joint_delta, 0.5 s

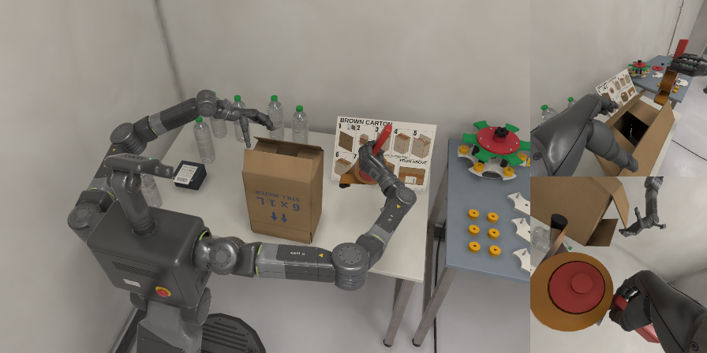R joints 129 85 -136 69 20 57 -4, 530 -555 1229, 100 1 2, -2 98 21, 16, tips 15 31 125, 20 63 125, 5 61 125, -12 59 122, -28 59 109. L joints 97 10 -73 74 91 -56 46, 512 -161 1232, -24 -52 -82, -86 50 -6, 96, tips 15 11 124, 21 -104 125, 4 -104 125, -13 -105 122, -28 -103 103. Torso joints 358. Base. Camera -546 -588 2228, 64 26 -73, 30 -95 -7

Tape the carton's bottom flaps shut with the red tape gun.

R503501500502498496502485t497532487i500483494m500492497r500494498l500500500 L503500498502497501505500t500500501i500500500m500500500r500500500l500500500 B500500500
